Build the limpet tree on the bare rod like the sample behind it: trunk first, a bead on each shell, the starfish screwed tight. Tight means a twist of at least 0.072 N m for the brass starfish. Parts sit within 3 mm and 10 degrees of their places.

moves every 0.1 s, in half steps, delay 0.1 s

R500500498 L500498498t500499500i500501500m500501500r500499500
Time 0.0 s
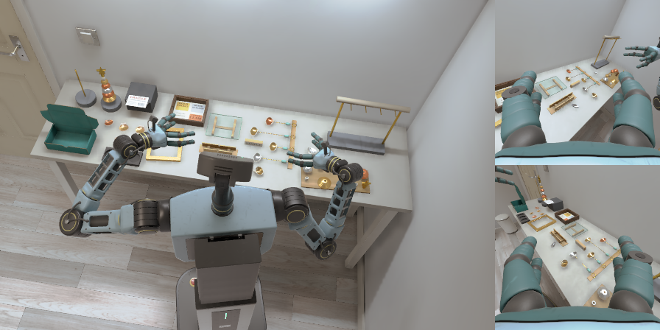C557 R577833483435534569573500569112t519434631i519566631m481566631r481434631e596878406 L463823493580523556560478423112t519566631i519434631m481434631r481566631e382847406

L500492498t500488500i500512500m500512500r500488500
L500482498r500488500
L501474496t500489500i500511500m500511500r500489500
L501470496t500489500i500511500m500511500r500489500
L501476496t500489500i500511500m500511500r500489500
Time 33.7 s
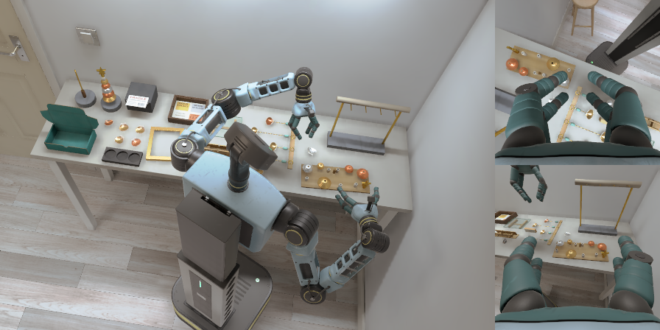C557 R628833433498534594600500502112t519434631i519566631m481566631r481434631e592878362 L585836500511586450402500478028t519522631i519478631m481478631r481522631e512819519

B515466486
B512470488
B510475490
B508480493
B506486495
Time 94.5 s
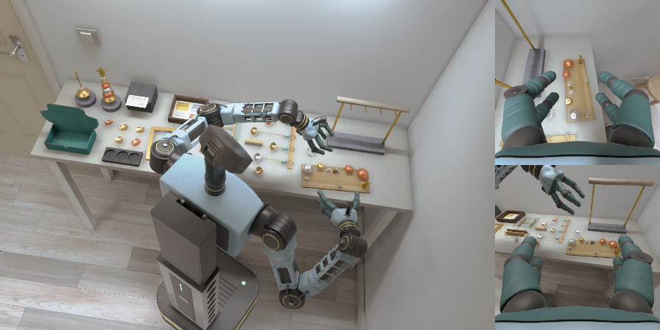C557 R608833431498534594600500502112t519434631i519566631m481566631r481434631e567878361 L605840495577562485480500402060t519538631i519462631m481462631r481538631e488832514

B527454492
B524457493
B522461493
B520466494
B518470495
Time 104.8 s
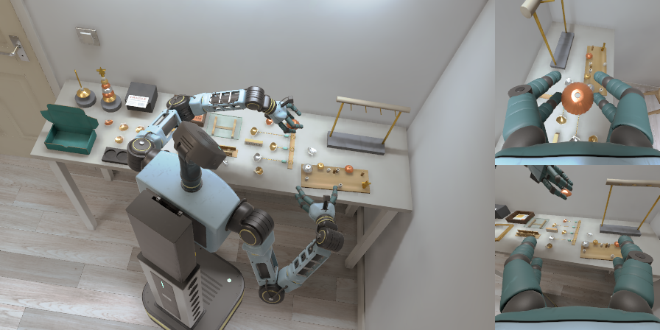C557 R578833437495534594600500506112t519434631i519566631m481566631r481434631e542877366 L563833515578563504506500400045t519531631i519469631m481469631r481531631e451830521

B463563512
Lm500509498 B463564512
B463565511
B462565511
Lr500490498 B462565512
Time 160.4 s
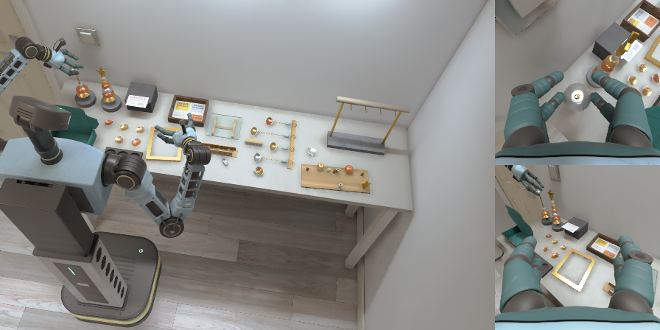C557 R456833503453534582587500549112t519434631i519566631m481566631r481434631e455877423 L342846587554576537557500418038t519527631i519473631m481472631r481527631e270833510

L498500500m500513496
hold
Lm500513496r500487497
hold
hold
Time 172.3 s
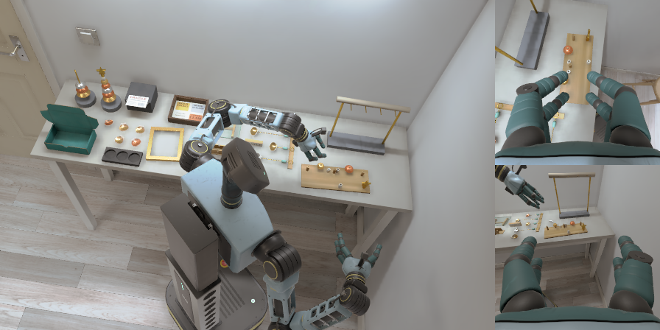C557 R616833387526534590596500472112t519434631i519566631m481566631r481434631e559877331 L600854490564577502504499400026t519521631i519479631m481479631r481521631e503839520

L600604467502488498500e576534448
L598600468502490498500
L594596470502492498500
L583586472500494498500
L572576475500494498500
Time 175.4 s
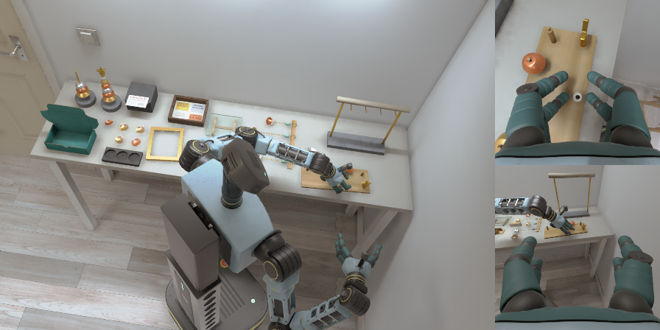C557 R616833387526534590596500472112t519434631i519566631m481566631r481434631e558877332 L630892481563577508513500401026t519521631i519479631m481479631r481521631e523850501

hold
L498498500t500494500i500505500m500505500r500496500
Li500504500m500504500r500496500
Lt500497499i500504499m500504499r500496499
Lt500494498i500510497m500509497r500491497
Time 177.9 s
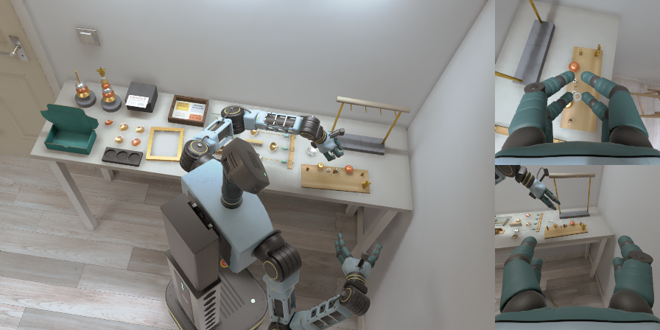C557 R616833387526534590596500472112t519434631i519566631m481566631r481434631e559877332 L614855498564577505507500400008t519512631i519488631m481486632r481514632e511838516

L433386568500508502500r500496498e455448534
L436386567500508500500m500504499r500495498
L436386567500508500500
L439388563
L441396560500506500500m500505498
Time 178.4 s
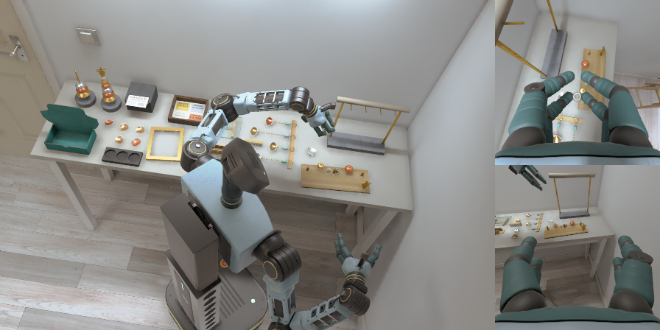C557 R616833387526534590596500472112t519434631i519566631m481566631r481434631e559877331 L601831512564577501502500400008t519512631i519488631m481486632r481513632e501827523

L452416548r500495498
L462438535500504500500m500506498
L475462522
Lm500506498
Lr500494498
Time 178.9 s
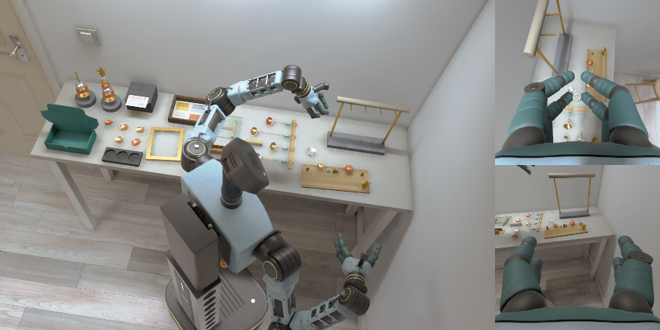C557 R616833387526534590596500472112t519434631i519566631m481566631r481434631e559877331 L595819518564577500499500400008t519512631i519488631m481486632r481513631e498822525

hold
L498498500m500507497
hold
B500501501
Lr500493497 B496506506
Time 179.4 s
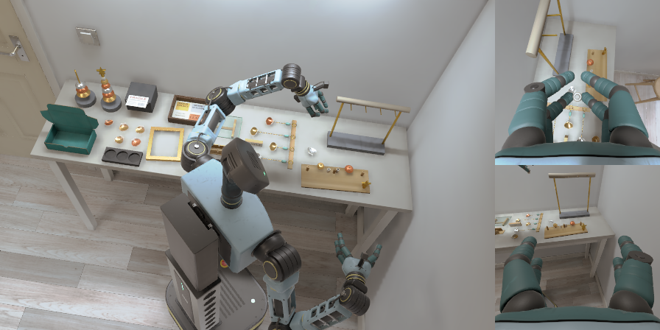C557 R616833387526534590596500472112t519434631i519566631m481566631r481434631e559877331 L594819519564577500499500400008t519512631i519488631m481487631r481513631e498822525

B490515516
Lm500507498 B482526527
B475536538
Lm500508497 B469543547
B465549553
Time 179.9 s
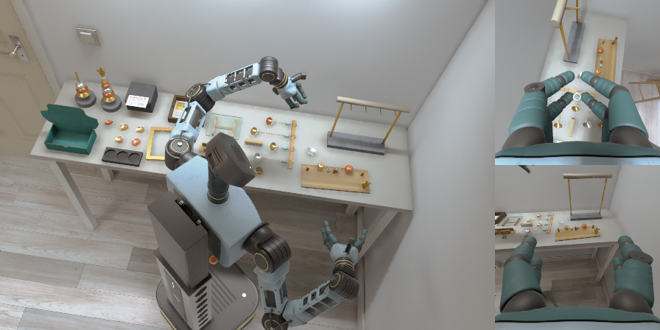C557 R603833402518534592598500481112t519434631i519566631m481566631r481434631e552877340 L569819531564577506509500400008t519512631i519488631m481487631r481513631e477822528

Lr500493497 B463552556
Lm500509497 B463552556
Lr500492497 B464550555
B466546550
B471540544
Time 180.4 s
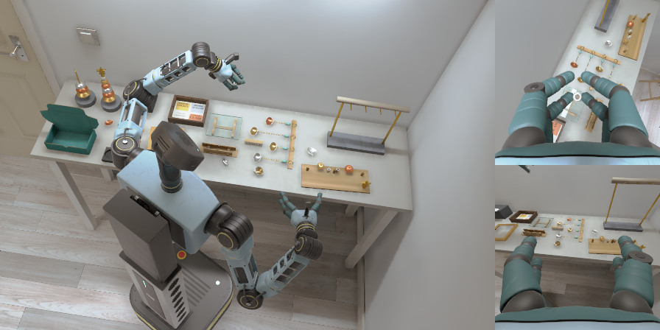C557 R568833431499534594600500501112t519434631i519566631m481566631r481434631e532877359 L508819551562577518529500404008t519512631i519488631m481487631r481513631e420822529

Lm500509497 B478532535
B485523524
Lr500491497 B492512512
B498506507
B502511511
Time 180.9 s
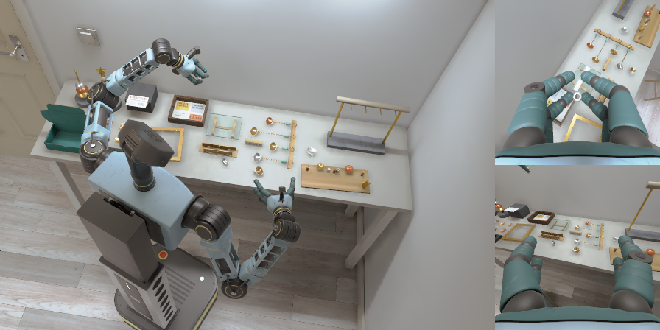C557 R549833442489534594599500511112t519434631i519566631m481566631r481434631e518877369 L478819555560577524538500407008t519512631i519488631m481487631r481513631e388822524

Lm500510496 B503524521
B504537532
Lr500490497 B505548542
B505556550
B505561554
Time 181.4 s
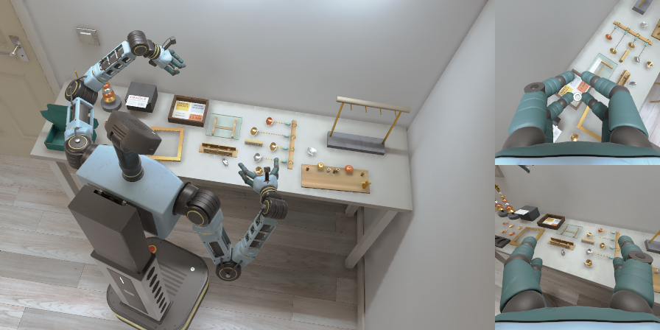C557 R527833468478534591597500524112t519434631i519566631m481566631r481434631e506877391 L443819572556577532549500413008t519512631i519488631m481487631r481513631e356822528

B505563556
B505562556
B504560554
Lr500489496 B504555549
Lm500511496 B504547542
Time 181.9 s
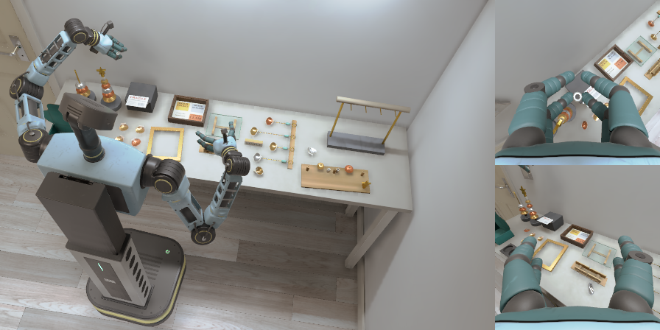C557 R491833499461534586591500541112t519434631i519566631m481566631r481434631e486877417 L388819585549577541564500424008t519512631i519488631m481487631r481513632e316822528

B504537534
B503526524
B502513512
hold
Lr500489495
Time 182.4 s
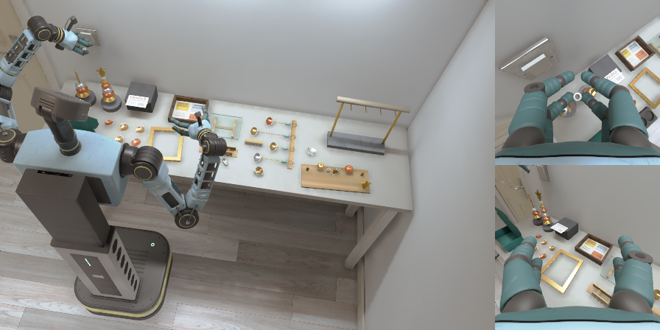C557 R469833512454534582587500549112t519434631i519566631m481566631r481434631e470877432 L359819589545577546571500430008t519512631i519488631m481487631r481513632e289822523

hold
hold
Lr500489495
Lm500512495
hold
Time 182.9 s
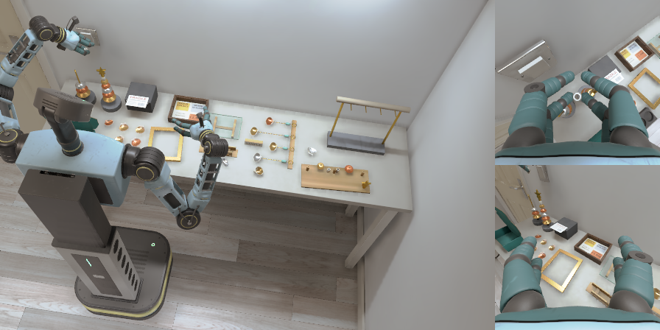C557 R470833512454534582587500549112t519434631i519566631m481566631r481434631e470877432 L361819589545577546571500430008t519512631i519488631m481487631r481512631e289822523

hold
Lr500488496
hold
hold
L492508498r500488495
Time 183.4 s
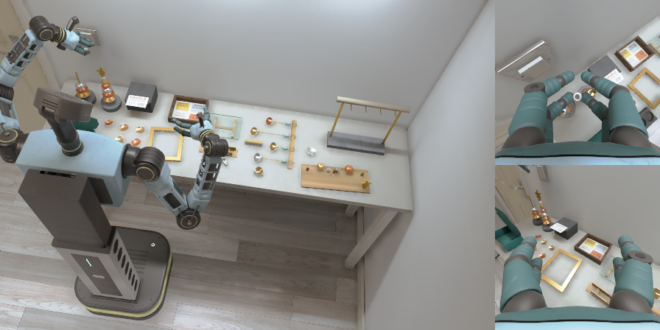C557 R471833512454534582587500549112t519434631i519566631m481566631r481434631e470877432 L361819588545577546571500430008t519512631i519488631m481487631r481513631e289822523

L482520497500502500500m500513495
L464544497500504500500
L445566497500506500500
L436578495m500513494
L436578495500504500500
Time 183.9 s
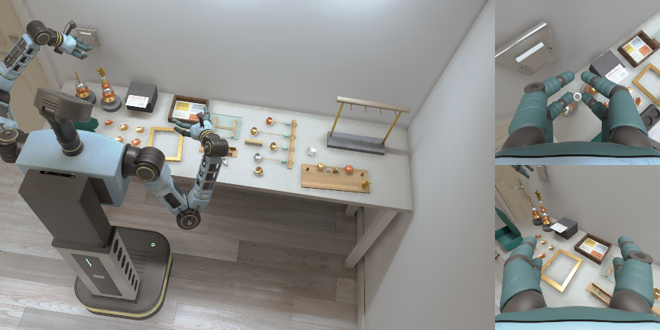C557 R471833512453534582587500549112t519434631i519566631m481566631r481434631e470877432 L356826588546577545570500428008t519512631i519488631m481487631r481512631e285825521

L442570495500504500500
L452560497
L458550498r500487494
L464542497
L474530497
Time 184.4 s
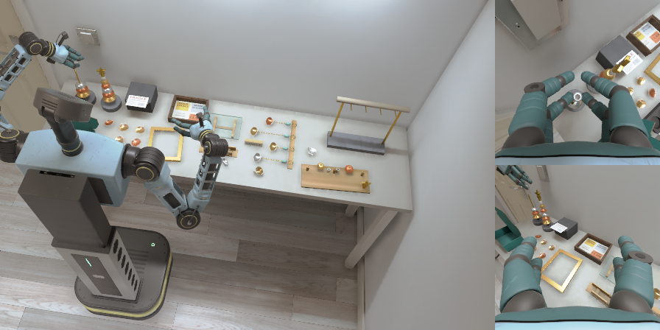C557 R470833512454534582587500549112t519434631i519566631m481566631r481434631e470877432 L345839588547577544568500427008t519512631i519488631m481488631r481513631e275832511

hold
hold
L496500497
L498500498m500514494
hold
hold
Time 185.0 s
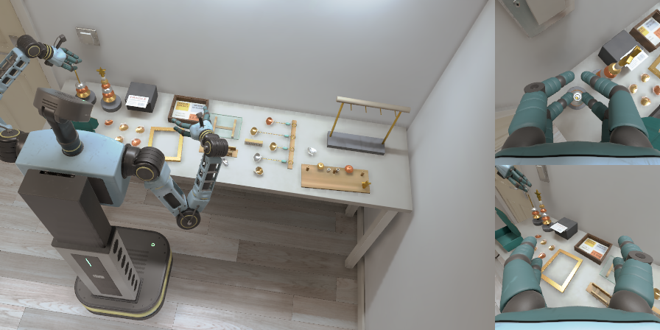C557 R470833512454534582587500549112t519434631i519566631m481566631r481434631e470877432 L343842588547577544568500427008t519512631i519488631m481487631r481513631e274832510

hold
Lr500487494
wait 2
L498504498
L498510498r500486494
L496514497
L498518498r500486495
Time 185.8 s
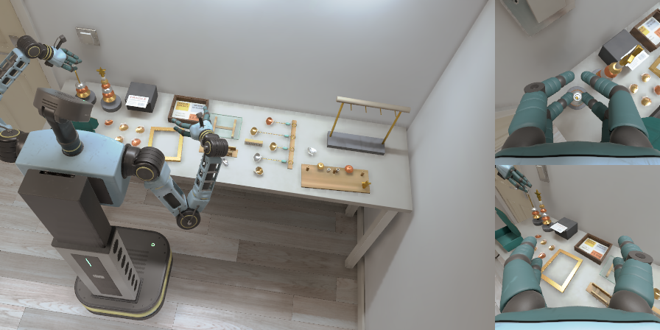C557 R470833512454534582587500549112t519434631i519566631m481566631r481434631e470877432 L342843588547577544568500427008t519512631i519488631m481487631r481512631e273833509

L498522498
L500528498m500515494
L500542498
L499556496
L499566496
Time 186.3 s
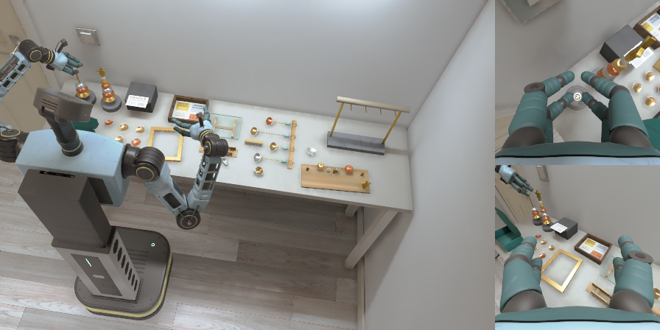C557 R470833512454534582587500549112t519434631i519566631m481566631r481434631e470877432 L342848588547577544568500427008t519512631i519488631m481488631r481512631e273834508

L499570496r500486494
L500564498e493512486
L500554498
L500542498r500485494
L498530498t500506500i500494500m500509495r500492495
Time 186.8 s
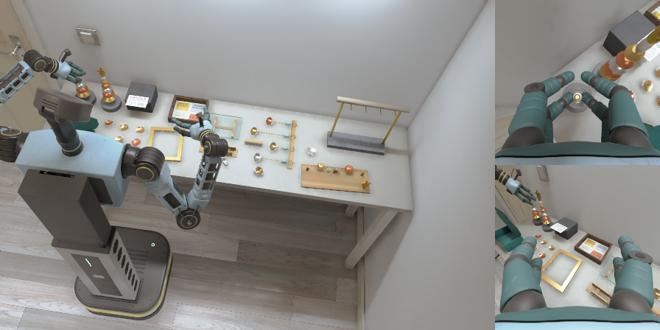C557 R470833512454534582587500549112t519434631i519566631m481566631r481434631e470877432 L342861588547577544568500427008t519512631i519488631m481488631r481513631e271837505

L498518498t500509500i500490500m500504496r500497495
Lm500502496r500498495
L500502498m500501497r500499497
Lm500499498r500500498
Lm500498499r500502500
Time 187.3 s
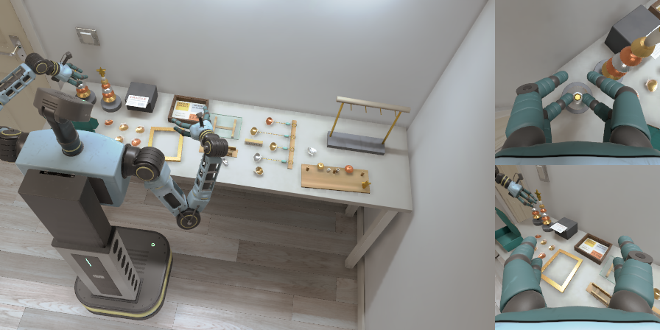C557 R471833512454534582587500549112t519434631i519566631m481566631r481434631e470877432 L342864588547577544568500427026t519521631i519479631m481486629r481514628e271838504

Lm500497500r500503500
Lm500496501r500505502
Lm500495503r500506503
Lm500495503
hold
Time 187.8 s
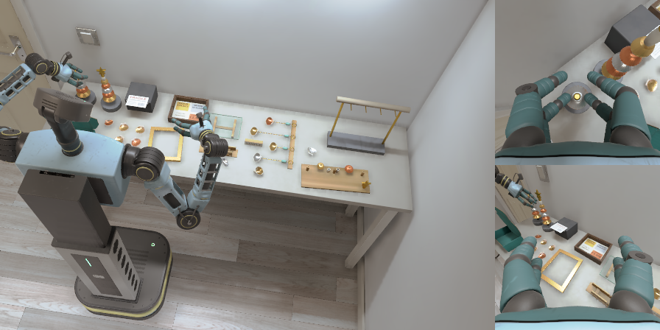C557 R470833512454534582587500549112t519434631i519566631m481566631r481434631e470877432 L342864588547577544568500427027t519521631i519478631m481481630r481519630e271838504

hold
L490496490
L480490480
L464478464
L454466454
L449452447
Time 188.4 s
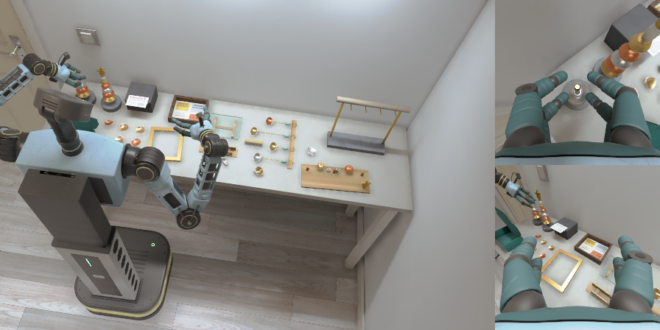C557 R471833512454534582587500549112t519434631i519566631m481566631r481434631e470877432 L340863586547577544568500427027t519521631i519478631m481479631r481521631e269837502

L454442446t500506500i500494500m500494500r500507500
L482432458500498500500t500512500i500489500m500488500r500512500
L515428474500494500500
L554422494498492500500i500493500
L580416510498490500500
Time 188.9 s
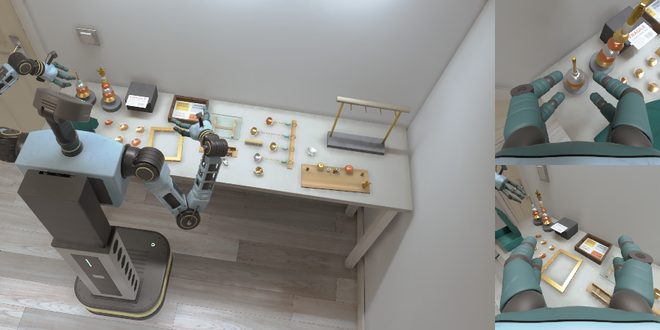C557 R470833512454534582587500549112t519434631i519566631m481566631r481434631e470877432 L334852577546576545569500428044t519531631i519470631m481470631r481530631e262831495

L596412519500488500500
L604412521500488500500
L608412521502486500500
L606410519502488500500
L602414518502488500500
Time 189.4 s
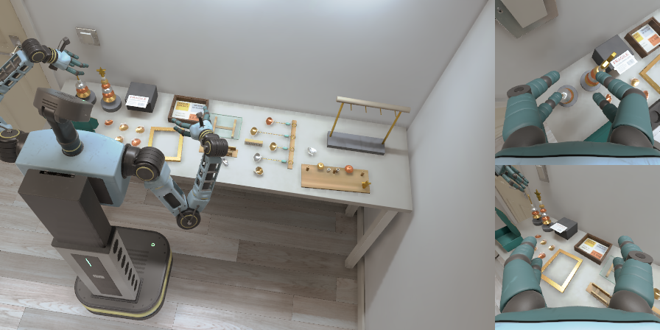C557 R470833512454534582587500549112t519434631i519566631m481566631r481434631e470877432 L351836581543577547574499433050t519533631i519467631m481467631r481533631e276831512

L595420517502488500500e589452564
L577436515502490500500
L555452509
L532472504
L514484501
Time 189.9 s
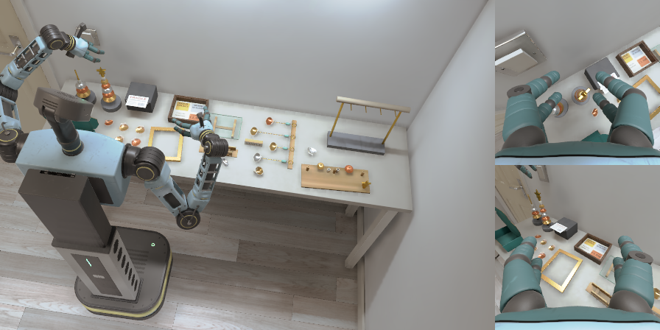C557 R471833512454534582587500549112t519434631i519566631m481566631r481434631e470877432 L368822584539577550579500439050t519533631i519467631m481467631r481533631e293823525

hold
hold
hold
hold
B499494496
B498485488
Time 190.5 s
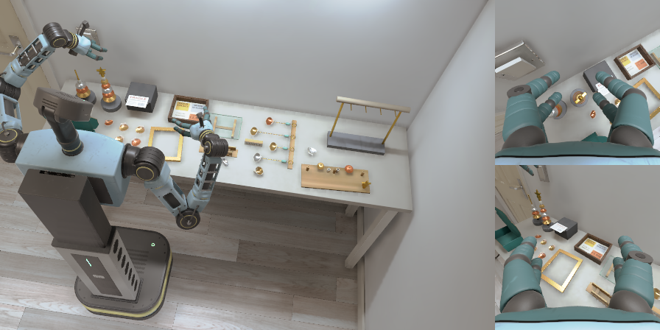C557 R471833512454534582587500549112t519434631i519566631m481566631r481434631e471877432 L370820585539577551579500439050t519533631i519467631m481467631r481533631e296822526

B497473478
B496463470
B494455463
B492448458
L499498496500498500500 B491443453
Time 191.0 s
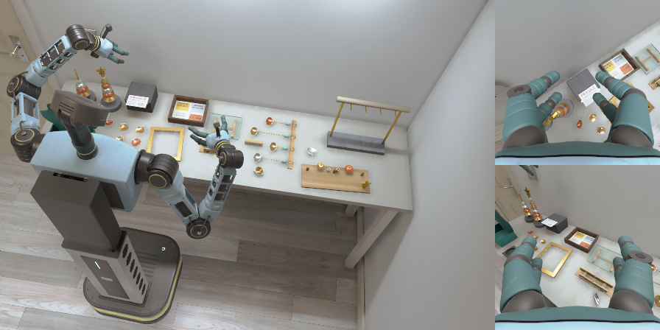C557 R491833500461534586591500542112t519434631i519566631m481566631r481434631e484877420 L398820581543577547574500432050t519533631i519467631m481467631r481533631e318822529

B491440451
B491439450
B491439451
B492443453
B493448457
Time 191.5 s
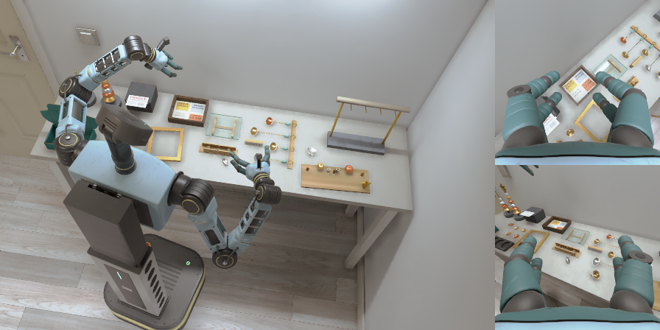C557 R531833469477534591597500525112t519434631i519566631m481566631r481434631e509877392 L454820566551577539561500421050t519533631i519467631m481467631r481533631e365822529

B494455463
B495463470
B496474478
B498484487
B500493494
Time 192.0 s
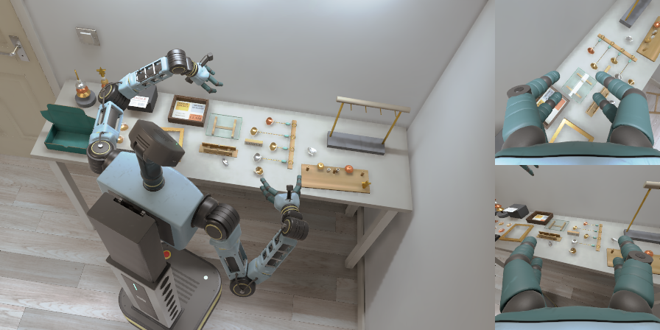C557 R557833441489534594599500512112t519434631i519566631m481566631r481434631e525877368 L493820548555577532550501413050t519533631i519467631m481467631r481533631e400822523

B505493493
B511484484
B518472473
B523462464
B527454456
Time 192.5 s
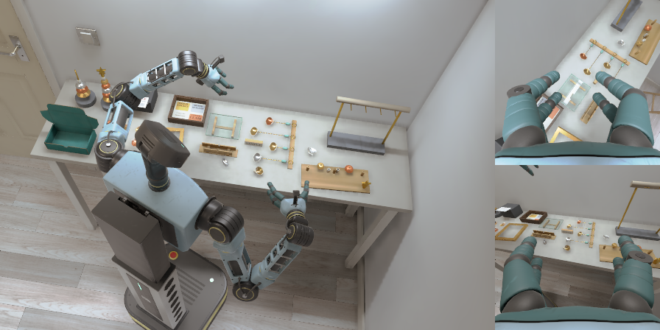C557 R563832437494534594600499507112t519434631i519566631m481566631r481434631e530877365 L505820546557576529546499411050t519533631i519467631m481467631r481533631e413822526

B531448450
B533444447
B533444447
B532445448
B530449450
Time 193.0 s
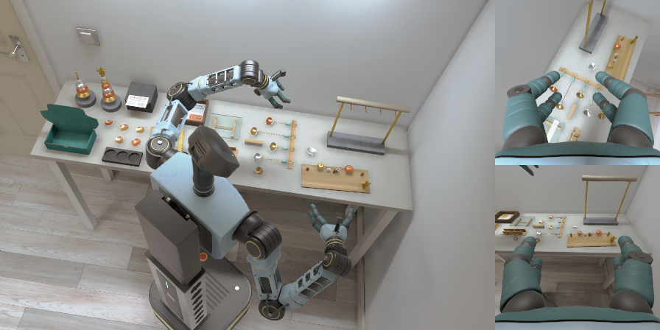C557 R604833410513534593599500487112t519434631i519566631m481566631r481434631e557877345 L568820529561577517527500404050t519533631i519467631m481467631r481533631e478822527

B527454455
B523462463
B517471473
B511482483
B505493492
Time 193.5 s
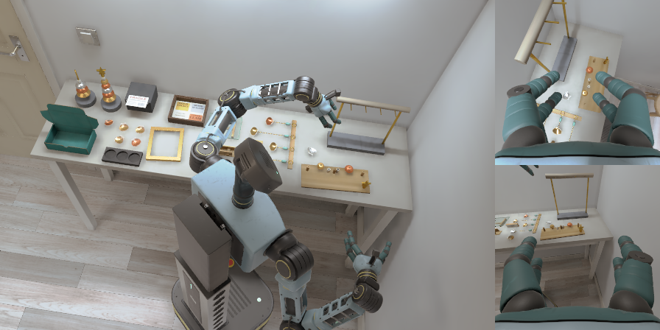C557 R626833388525534591596501474112t519434631i519566631m481566631r481434631e568877333 L607820511563577509514500401050t519533631i519467631m481467631r481533631e510822523

hold
hold
hold
hold
hold
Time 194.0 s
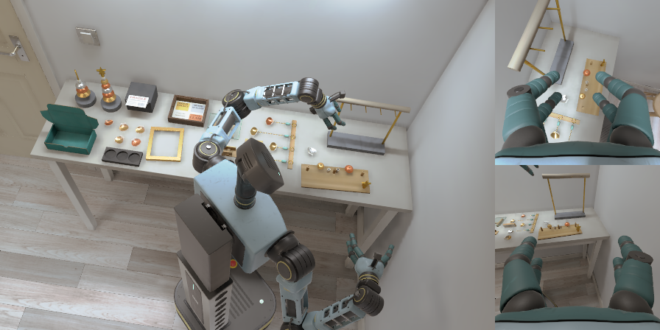C557 R626833387526534590596500472112t519434631i519566631m481566631r481434631e569877331 L608820510564577508513500401050t519533631i519467631m481467631r481533631e514822522

hold
hold
hold
L504514499500498500500
L517532495500496500500
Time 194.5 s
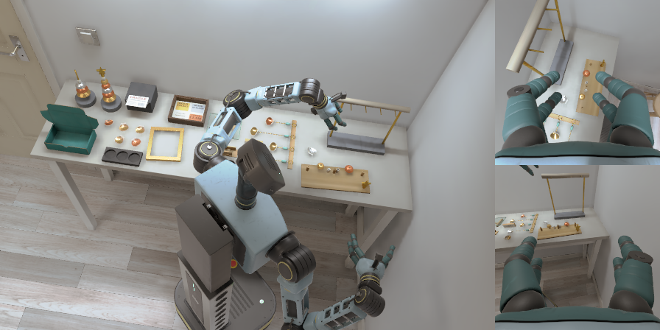C557 R627833386526534590596500472112t519434631i519566631m481566631r481434631e569877331 L609820509563577508513500401050t519533631i519467631m481467631r481533631e515822522

L533562490500494500500
L545590489500490500500
L556610487500488500500
L562624484500486500500
L567630483500486498500
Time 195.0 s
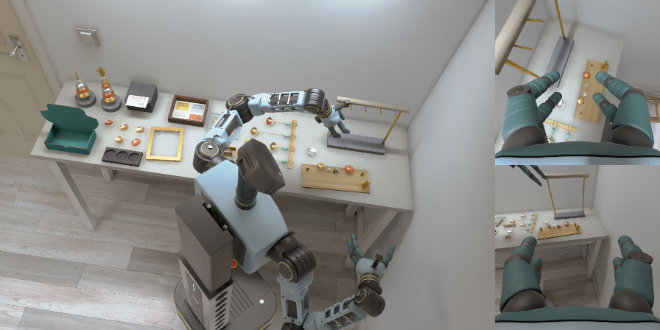C557 R627833386526534590596500472112t519434631i519566631m481566631r481434631e570877331 L617834508562577512518500402050t519533631i519467631m481467631r481533631e519829519

L569634481500486498500e534548470
L569634483500486498500
L567634483500488498500
L560628483500488498500
L554618486
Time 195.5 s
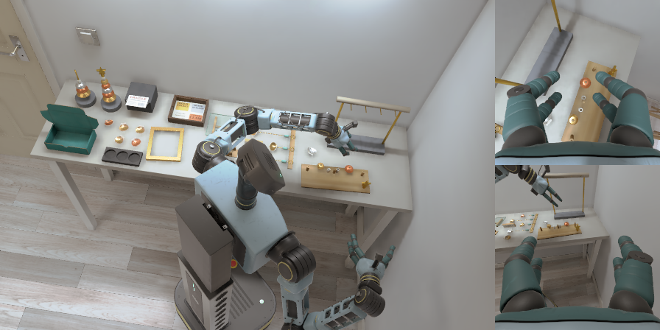C557 R627833386526534590596500472112t519434631i519566631m481566631r481434631e570877331 L631860505561577517527500404050t519533631i519467631m481467631r481533631e526838512

L547606487500494498500
L539596489500496498500
L530580492e525522468
L524564494
L513540496
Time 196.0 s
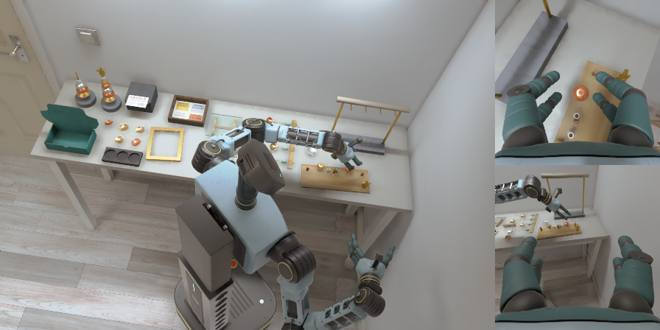C557 R627833386526534590596500472112t519434631i519566631m481566631r481434631e570877331 L640880502561577519531500405050t519533631i519467631m481467631r481533631e532844505

L507522497
hold
hold
hold
hold
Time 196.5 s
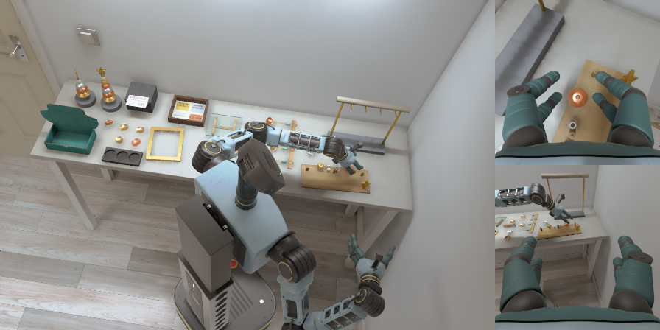C557 R627833386526534590596500472112t519434631i519566631m481566631r481434631e569877331 L642884502561577519531500405050t519533631i519467631m481467631r481533631e532845504

hold
hold
L496498501
hold
L495498503
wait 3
L498508498
L498520498
L498528498502498500500
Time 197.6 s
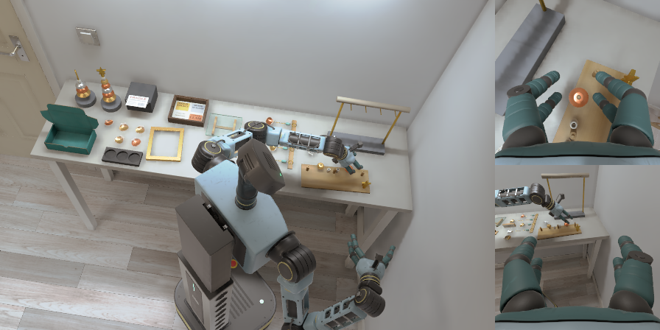C557 R627833386526534590596500472112t519434631i519566631m481566631r481434631e569877331 L642885502561577519531500405050t519533631i519467631m481467631r481533631e532845504

L498530498
L498530498
L498528498500500500500
hold
hold
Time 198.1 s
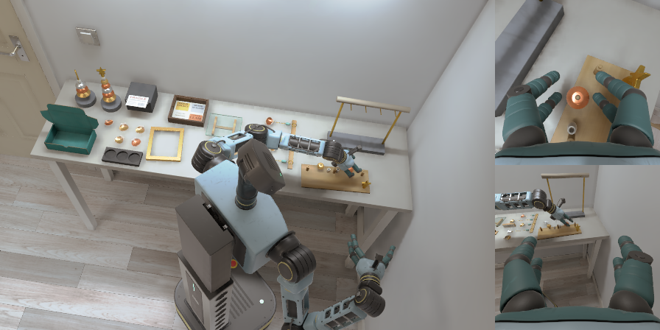C557 R627833386526534590596500472112t519434631i519566631m481566631r481434631e569877331 L642890502561577521532501405050t519533631i519467631m481467631r481533631e533847503

hold
Lt500495500i500505500m500505500r500495500
L496500501
Lt500495500i500505500m500505500r500495500
Lt500495500i500505500m500505500r500495500
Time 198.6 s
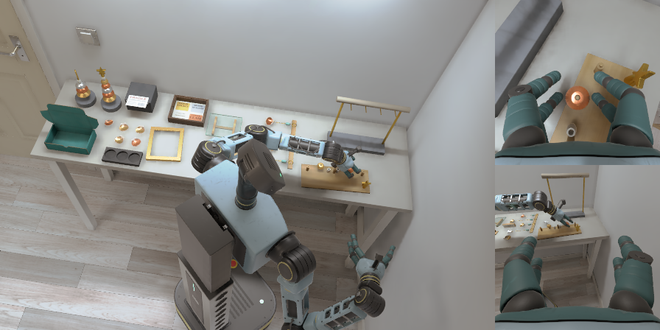C557 R627833386526534590596500472112t519434631i519566631m481566631r481434631e569877331 L642891502561577520531500405044t519530631i519470631m481470631r481530631e533848502

Lt500495500i500505500m500505500r500495500
Lt500498499i500504499m500504499
L498498500t500495499i500509498m500509498r500491498
Lt500492498i500514496m500515496r500486496
Lt500491498i500514496m500517495r500484495
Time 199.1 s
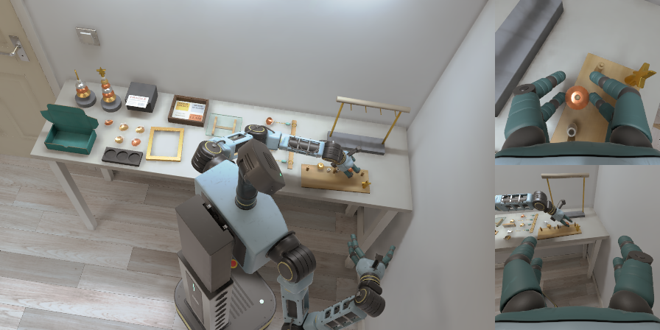C557 R627833386526534590596500472112t519434631i519566631m481566631r481434631e569877331 L642891502561577520531500405031t519524630i519477631m481475631r481525631e532848502

Lt500502501i500495501m500501500r500499500
Lt500506502i500491503
Li500490503m500490503r500509503
Lm500495501r500504501
hold
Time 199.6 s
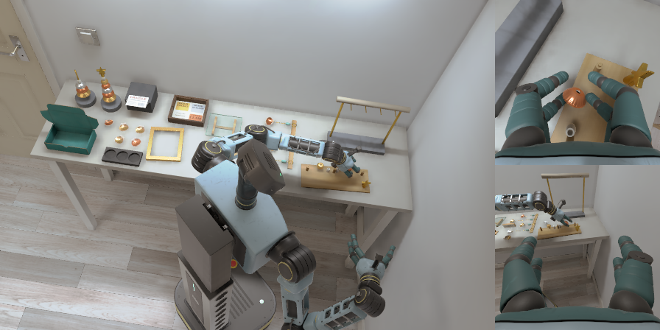C557 R627833386526534590596500472112t519434631i519566631m481566631r481434631e569877331 L642891502561577520531500405029t519523631i519478631m481477631r481523631e532848502

hold
L496488499
L496472501
L489448504500502500500
L480424506500504500500e488472528
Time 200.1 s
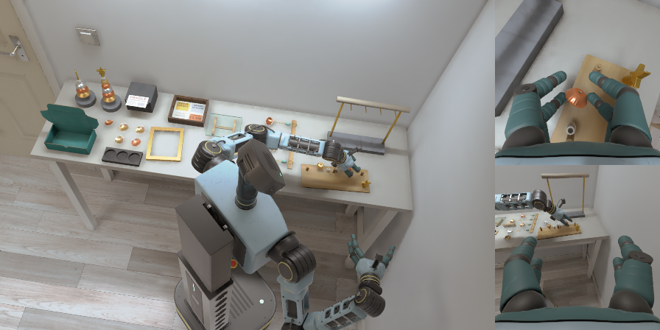C557 R627833386526534590596500472112t519434631i519566631m481566631r481434631e569877331 L642889502561577520531500405031t519524631i519477631m481476631r481524631e532847503

L458404514500508500500e471466545
L437392522500510500500e452464558
L421384529500512500500e439462563
L412380532500514500500
L408380533500516502500
